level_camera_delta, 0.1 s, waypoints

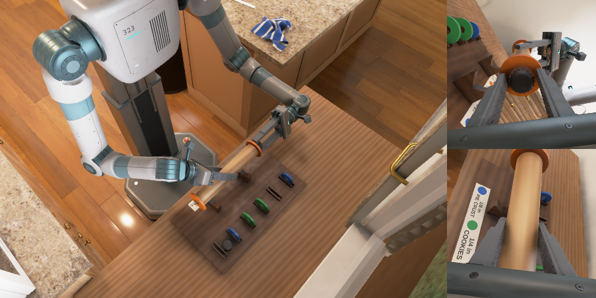R 11 1093 512, 72 65 24, 64 -47 -61, 49. L 122 1090 629, -70 0 -72, -25 -94 24, 50. Base. Camera 1248, -1 87 49, 100 1 0

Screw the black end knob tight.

R500498500501500500490 L500499501549500550500 B500500500
